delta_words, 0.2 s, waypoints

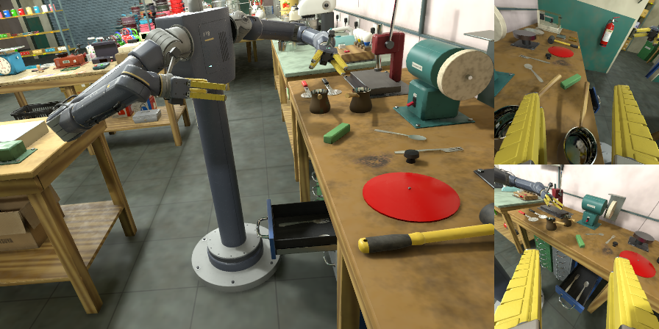R -127 267 1013, 82 30 49, 52 -5 -85, 110. L 307 354 1468, -12 30 -95, -95 -32 2, 110. Camera 885, -6 46 88, 99 12 0

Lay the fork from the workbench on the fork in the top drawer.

R right 23 down 9 near 4 tipaway 1 ccw 1 tipright 3 close 40 L right 0
